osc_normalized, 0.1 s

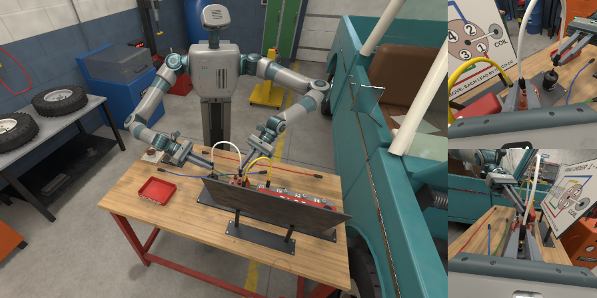R 700 -22 187, 32 90 -31, 94 -34 0, 17. L 743 122 193, 52 -61 -60, -76 -65 0, 17. Base. Camera 1394 22 915, -74 2 -67, 3 100 0

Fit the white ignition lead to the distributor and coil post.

[0.002, 0.000, -0.005, 0.000, 0.000, 0.000, 1.00, -0.002, 0.002, -0.009, 0.000, 0.000, 0.000, 1.00, 0.000, 0.000, 0.000]
